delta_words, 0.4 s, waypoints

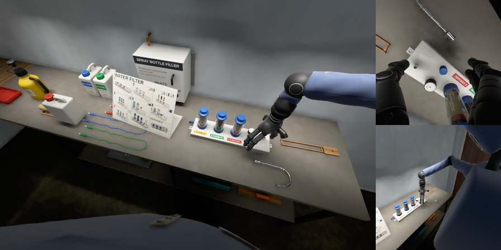R 376 729 449, -2 100 -2, -93 -3 -38, 138, tips 0 -81 177, 15 80 179, -15 80 179. Base. Camera 829, 0 80 61, 100 0 0

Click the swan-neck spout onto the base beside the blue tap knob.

R right 15 down 2 near 18 tipaway 1 ccw 15 close 27t500511499i500482499m500482499 B500500500
